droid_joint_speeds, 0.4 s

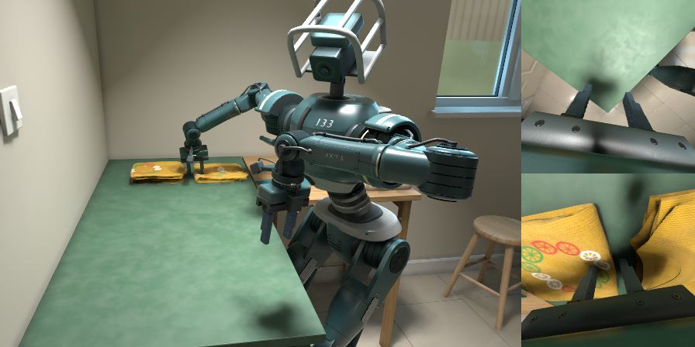R joints 77 117 -107 94 72 -68 -83, 115 -705 19, -21 -29 -93, 92 -38 -9, 39. L joints 109 57 -100 132 98 -81 -13, 349 179 173, 9 -8 -99, -99 -5 -9, 54. Torso joints 317. Base. Camera 876 868 616, -54 -78 -33, -83 56 3

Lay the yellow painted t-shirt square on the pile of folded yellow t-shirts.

[0.00, -0.01, -0.02, 0.00, 0.00, 0.03, 0.01, 0.64, 0.00, 0.00, 0.00, 0.00, 0.00, 0.00, 0.00, 0.51, 0.000, 0.000, 0.000, 0.000]
